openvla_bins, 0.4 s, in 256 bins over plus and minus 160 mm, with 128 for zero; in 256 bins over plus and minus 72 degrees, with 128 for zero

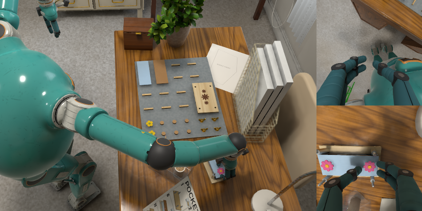R 257 257 1300, -4 55 84, 38 78 -49, 33, tips 0 -26 146, 12 25 147, -12 25 146. L -418 -299 1304, -6 54 84, 51 74 -44, 14, tips 0 16 146, 12 -14 147, -12 -14 147. Base. Camera 1271, 5 -54 -84

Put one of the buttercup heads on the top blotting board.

102 96 117 129 120 116 68 128 128 128 128 128 128 128 128 128 128 128 128 128 128 128 29 128 128 128 128 128 128 128 128 128 128 128 128
